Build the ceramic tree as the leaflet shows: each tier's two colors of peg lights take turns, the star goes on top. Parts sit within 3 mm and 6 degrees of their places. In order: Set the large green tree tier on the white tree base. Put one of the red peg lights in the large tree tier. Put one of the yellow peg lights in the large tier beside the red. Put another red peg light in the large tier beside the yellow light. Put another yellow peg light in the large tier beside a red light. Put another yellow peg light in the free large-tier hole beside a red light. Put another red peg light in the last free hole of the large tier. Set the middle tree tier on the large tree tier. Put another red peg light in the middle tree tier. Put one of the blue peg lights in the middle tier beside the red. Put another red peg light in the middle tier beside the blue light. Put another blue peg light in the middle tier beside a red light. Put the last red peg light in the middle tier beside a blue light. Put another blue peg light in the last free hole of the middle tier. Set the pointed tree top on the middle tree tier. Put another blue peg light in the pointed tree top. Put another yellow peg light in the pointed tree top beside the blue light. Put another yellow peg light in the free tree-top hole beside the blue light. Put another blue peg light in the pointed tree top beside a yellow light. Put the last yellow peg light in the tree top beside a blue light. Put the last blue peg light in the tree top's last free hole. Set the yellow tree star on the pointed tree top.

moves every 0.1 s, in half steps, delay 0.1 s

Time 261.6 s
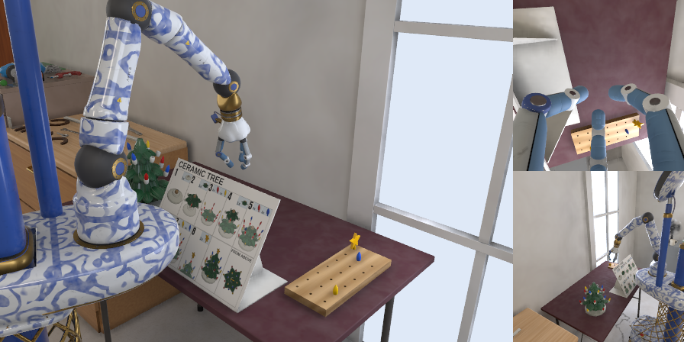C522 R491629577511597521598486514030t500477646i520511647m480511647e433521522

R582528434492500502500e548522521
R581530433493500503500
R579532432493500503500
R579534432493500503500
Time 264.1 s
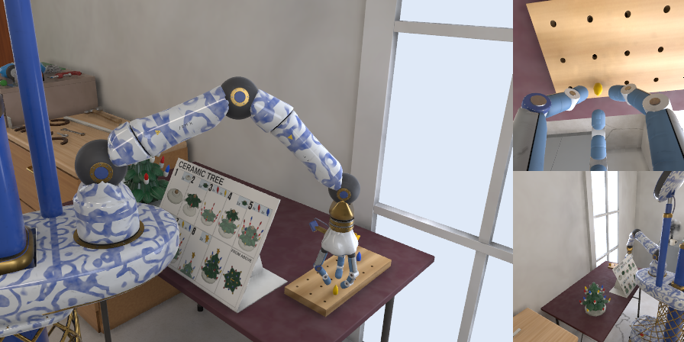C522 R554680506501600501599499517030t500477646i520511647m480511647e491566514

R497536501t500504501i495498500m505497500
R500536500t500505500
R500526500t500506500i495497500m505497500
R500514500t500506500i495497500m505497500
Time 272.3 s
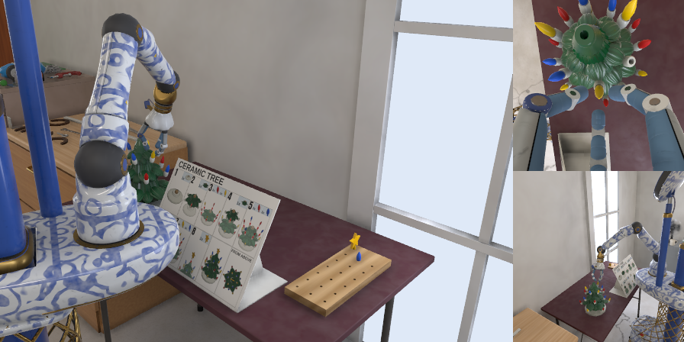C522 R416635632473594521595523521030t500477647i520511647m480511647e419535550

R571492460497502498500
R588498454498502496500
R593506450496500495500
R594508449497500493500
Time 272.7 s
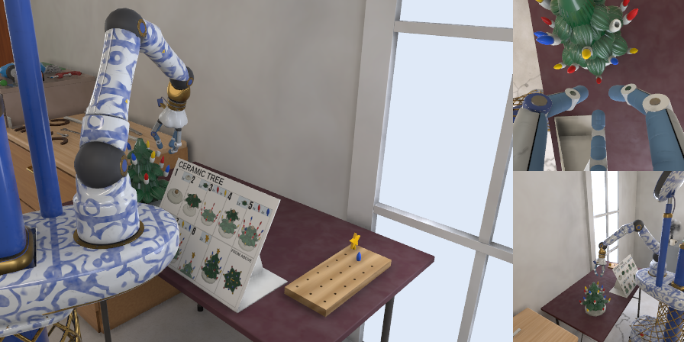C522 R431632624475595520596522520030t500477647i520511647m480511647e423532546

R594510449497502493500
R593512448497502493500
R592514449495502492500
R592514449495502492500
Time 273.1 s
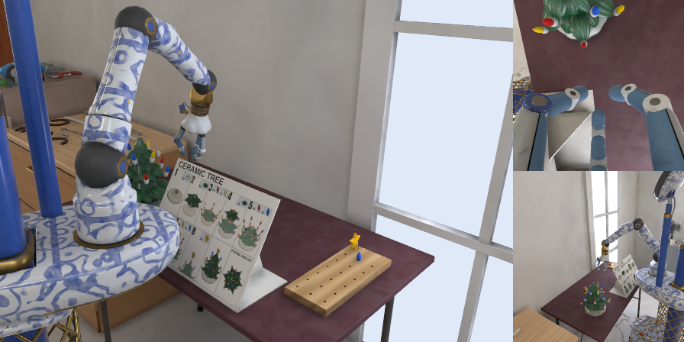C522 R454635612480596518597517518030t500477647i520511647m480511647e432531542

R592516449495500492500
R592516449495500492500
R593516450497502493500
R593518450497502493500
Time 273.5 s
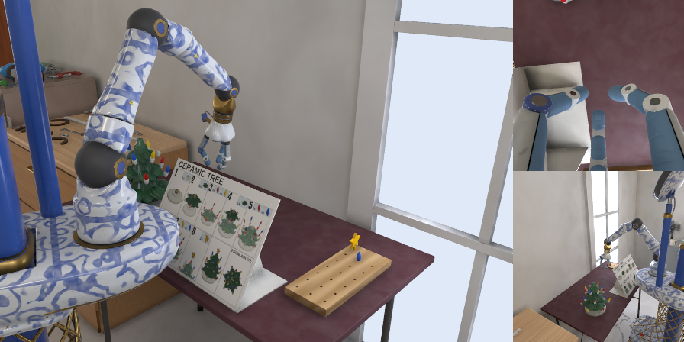C522 R472638602484597516598513517030t500477647i520511647m480511647e437532541

R592520449495502492500
R591520451496502491500e532518506
R591520451496502491500
R591520451496502491500
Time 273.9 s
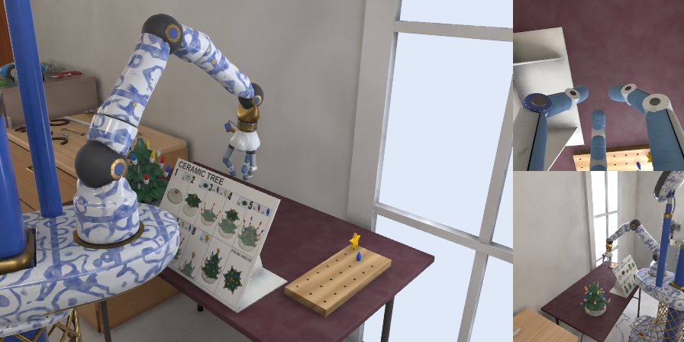C522 R495643590490599514599508515030t500477647i520511647m480511647e448537542

R592522449496502491500
R592522449496502491500
R591524451496502491500
R591526451496502491500
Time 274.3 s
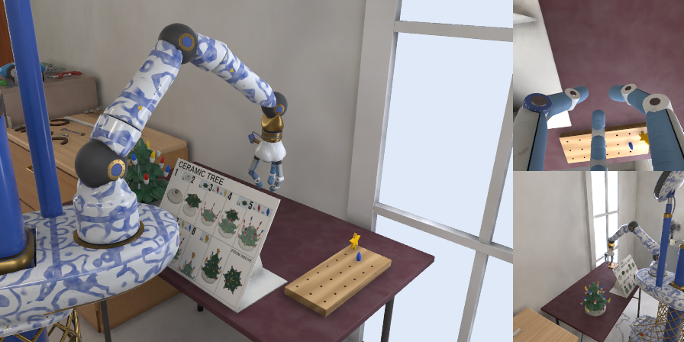C522 R516648579497599511599502514030t500477647i520511647m480511647e458543541

R591526451496502491500
R589526450498502492500
R588530452498502492500
R589532453498502492500
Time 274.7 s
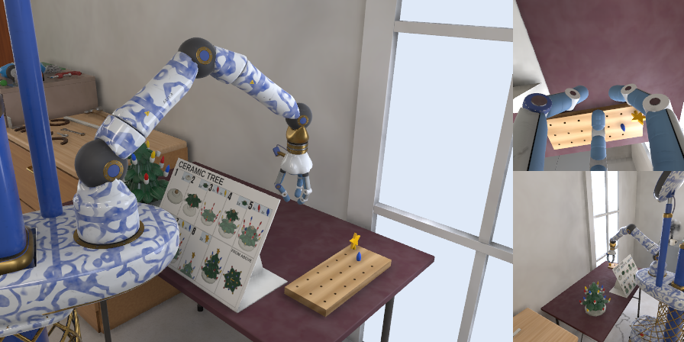C522 R533653570502600509599497513030t500477647i520511647m480511647e467549540

R589534453495502492500
R588536452497502493500
R587538453498500492500
R584542454498500492500
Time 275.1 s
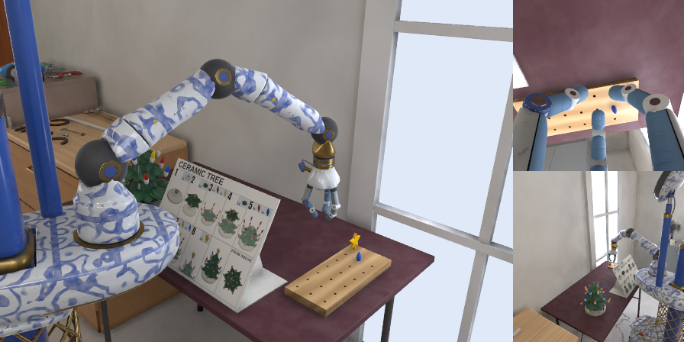C522 R553660559506600506599493511030t500477647i520511647m480511647e479562537

R579548458500502493500
R574552462499502494500
R557552470499500494500
R539548480
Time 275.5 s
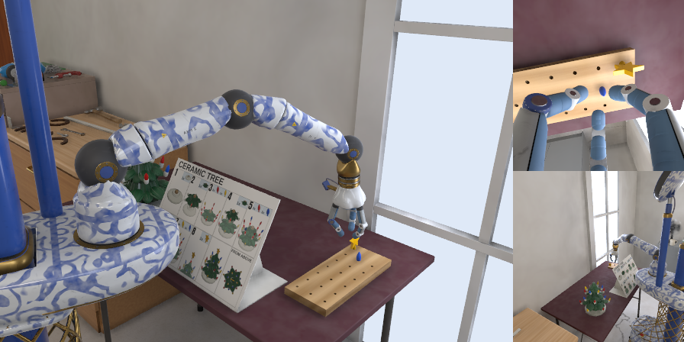C522 R572672549510599504599489511030t500477647i520511647m480511647e492584529

R521538490
R509526496499502497500
R502512501
R499504502501500498500
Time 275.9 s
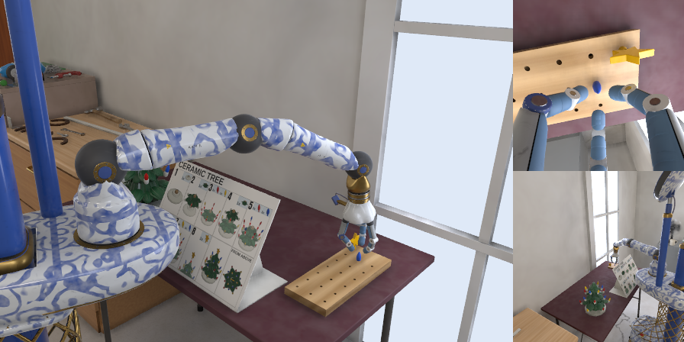C522 R577679546512599504599488511030t500477647i520511647m480511647e494592527

hold
hold
R502518501t500503500i497498500m503499500
R502534501499500502500t500506500i495497500m504498500
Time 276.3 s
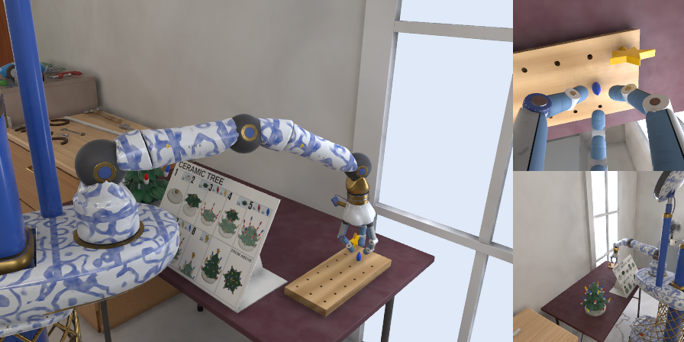C522 R577680547513599505599487511030t500477647i520511647m480511647e494591527

R500536500m504498500
R499526502t500506500i495497500m504497500
R499514502t500506500i495497500m504497500
Rt500505500i495497500m504497500
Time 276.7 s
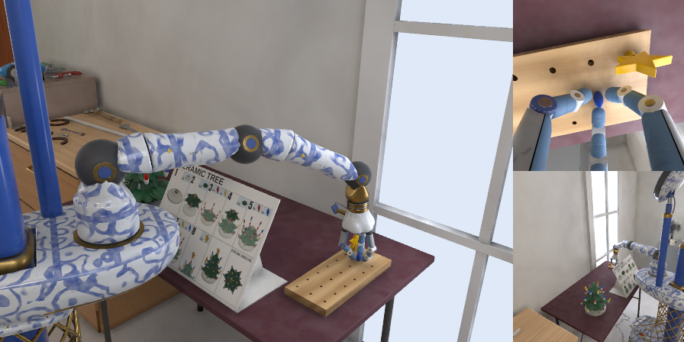C522 R577687547512599504599488511018t500484647i515508647m484509647e494599526

Rt500506500i495497500m505498500
Rt500505500i494497500m505498500
Rt500502499i497498498m502499499
Rt500505497i493496495m506496496
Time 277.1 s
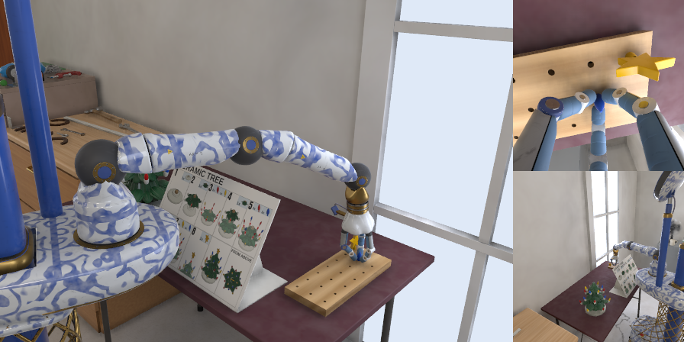C522 R577687547512599504599488511011t500488648i512507648m487507647e494598526

Rt500508495i489494492m510494493
Rt500509495i488493493m512494493
R500492500m511494494
R501482498i489494494
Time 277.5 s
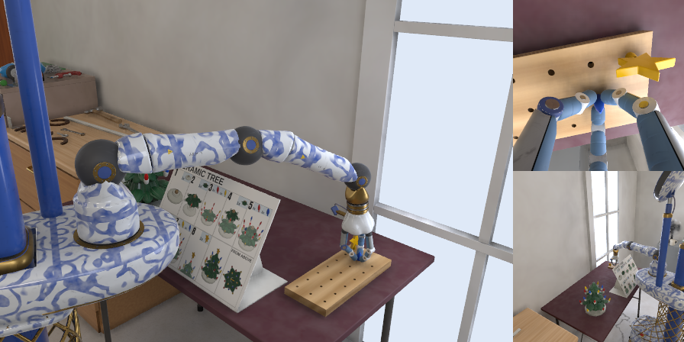C522 R577687547512599504599488511009t500489647i511506646m488506646e494599526

R501464498
R500452500
R499466502
R500488500
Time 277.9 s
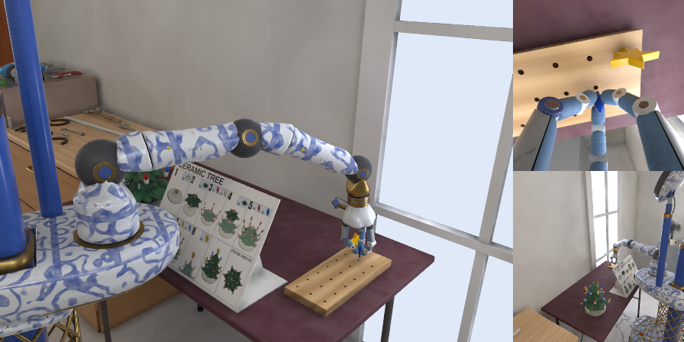C522 R577680547512599504599488511008t500489646i511506647m488506646e494593527

hold
hold
R495484504
R488468507
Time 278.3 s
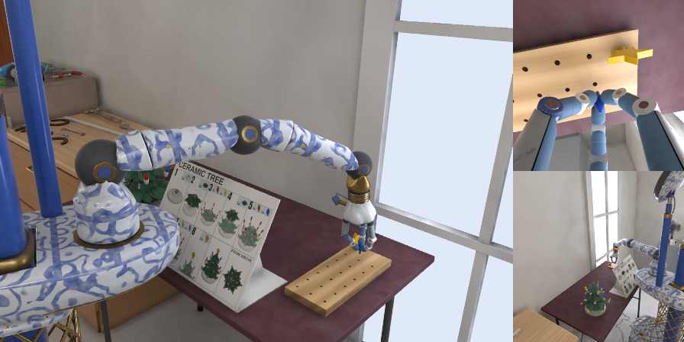C522 R577679547512599504599488511008t500489646i511506647m488506646e494592527

R473458516499500502500
R457452530e473432535
R440450542498500503500e455422545
R424452551
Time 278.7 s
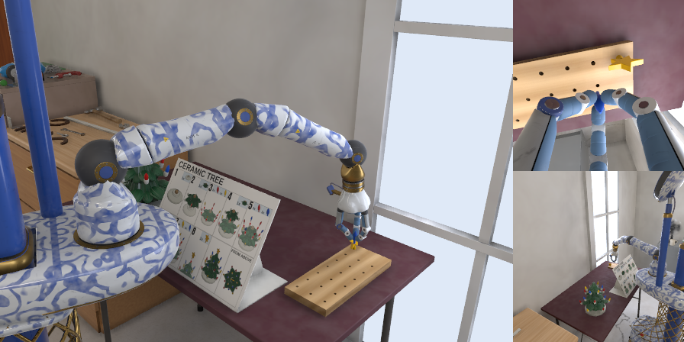C522 R571671550512599504599488511008t500489646i510506647m488506646e490580531

R418456554498502506500
R414460557497500508500
R414466557497500508500
R413468558497500508500
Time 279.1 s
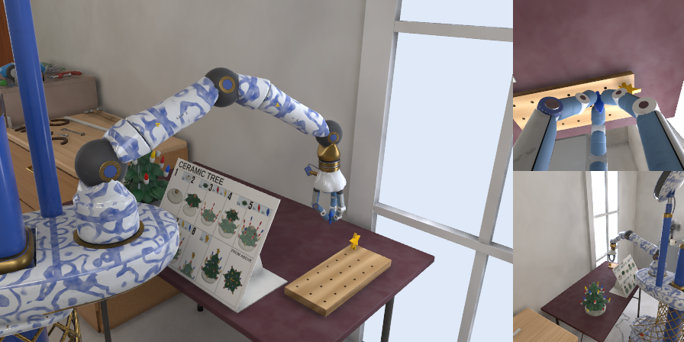C522 R554661562509600503599491511008t500489646i510506647m488506646e478564540

R415470559
R415472559497500505500
R415474559497500508500
R413476558497500508500
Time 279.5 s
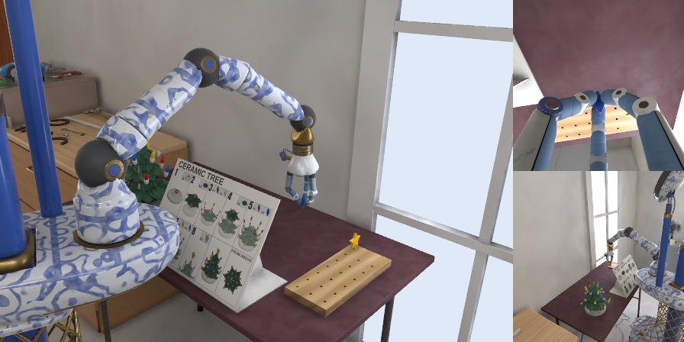C522 R535655574505600501599495511008t500489646i510506647m488506646e465554546

R413476558497500508500
R413476558497500508500
R415478559497500508500e450488523
R415480559497500508500
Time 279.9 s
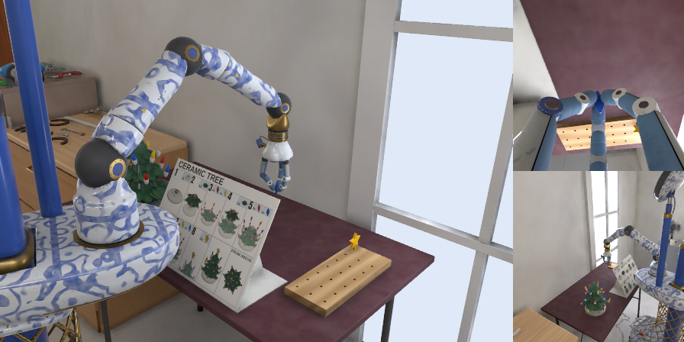C522 R513649589499600499599501511008t500489646i510506647m488506646e451548552

R412482560497500508500
R413482558497500508500
R413482558497500508500
R412482560497500508500
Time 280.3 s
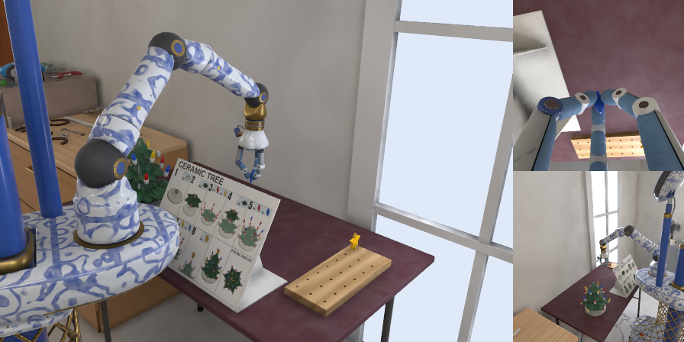C522 R496645600495600497599506511008t500489646i510506647m488506646e444546555

R412482560497500508500
R413484558498500506500
R413486558498500506500
R412486560498500506500
